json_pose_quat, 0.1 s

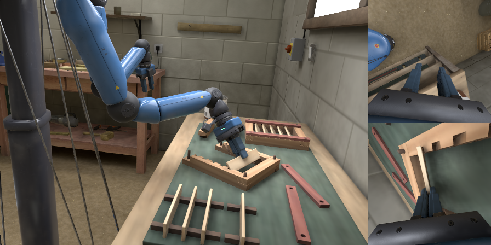R 600 -183 1001, 40 -50 -77, -47 60 -64, 7. L 314 502 1091, 16 20 -97, 76 60 25, 37. Base. Camera 240 -1047 1388, 17 94 -30, 99 -16 6
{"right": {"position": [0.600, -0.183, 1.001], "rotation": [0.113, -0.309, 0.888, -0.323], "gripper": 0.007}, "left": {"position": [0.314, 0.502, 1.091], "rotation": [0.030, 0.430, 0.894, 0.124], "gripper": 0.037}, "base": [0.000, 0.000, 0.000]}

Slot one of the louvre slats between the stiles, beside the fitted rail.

{"right": {"position": [0.605, -0.189, 0.992], "gripper": 0.000}}
